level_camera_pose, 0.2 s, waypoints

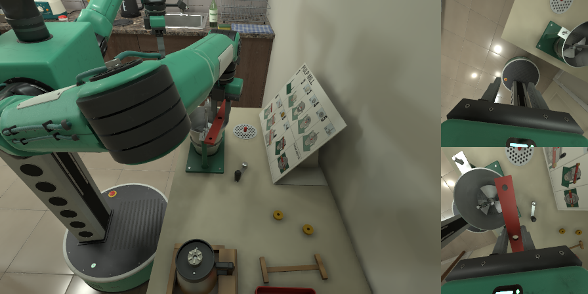R 10 401 569, -1 100 0, 97 0 -26, 27. L -214 312 856, -1 100 -1, 24 -1 -97, 60. Base. Camera 624, 1 68 73, 100 -2 0
R502600392499600500597500474027 L447578464499600499524499403060 B500500500

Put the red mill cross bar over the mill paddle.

R496597404500600499599500487000
